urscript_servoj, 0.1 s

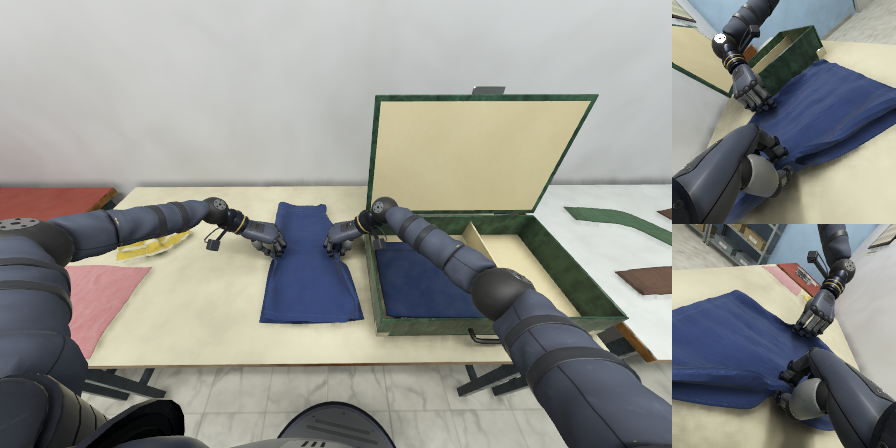R joints 62 6 -71 53 98 -62 -67, 566 87 34, -2 12 -99, -15 98 12, 0, tips 18 43 122, 22 58 126, 4 57 125, -12 53 122, -27 54 109. L joints 78 59 -105 79 138 -47 -86, 530 287 33, 3 -11 -99, -21 97 -11, 0, tips 16 -43 122, 21 -58 125, 4 -58 125, -13 -55 122, -28 -56 109. Torso joints 701. Base. Head 10 45. Camera 131 14 615, 70 12 -71, 17 -99 0
servoj([1.0814, 0.0977, -1.2359, 0.9214, 1.7141, -1.0868, -1.1617]) # right
rq_move(255) # right
set_thumb([0.018, 0.043, 0.122]) # right
set_index([0.022, 0.058, 0.126]) # right
set_middle([0.004, 0.057, 0.125]) # right
set_ring([-0.012, 0.053, 0.122]) # right
set_little([-0.027, 0.054, 0.109]) # right
servoj([1.3541, 1.0260, -1.8390, 1.3853, 2.4117, -0.8287, -1.4968]) # left
rq_move(255) # left
set_thumb([0.016, -0.043, 0.122]) # left
set_index([0.021, -0.058, 0.125]) # left
set_middle([0.004, -0.058, 0.125]) # left
set_ring([-0.013, -0.055, 0.122]) # left
set_little([-0.028, -0.056, 0.109]) # left
set_torso([0.701])
set_base([0.000, 0.000, 0.0000])
set_head([0.1730, 0.7859])

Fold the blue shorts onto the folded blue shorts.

servoj([1.1022, 0.1031, -1.2382, 0.9465, 1.7030, -1.1016, -1.1234]) # right
rq_move(253) # right
set_thumb([0.018, 0.061, 0.114]) # right
set_index([0.021, 0.044, 0.120]) # right
set_middle([0.004, 0.051, 0.122]) # right
set_ring([-0.012, 0.052, 0.122]) # right
set_little([-0.027, 0.053, 0.109]) # right
servoj([1.3823, 1.0376, -1.8392, 1.4060, 2.3897, -0.8431, -1.4606]) # left
set_thumb([0.018, -0.060, 0.115]) # left
set_index([0.020, -0.045, 0.120]) # left
set_middle([0.004, -0.053, 0.122]) # left
set_ring([-0.013, -0.054, 0.122]) # left
set_base([0.000, 0.000, 0.0005])
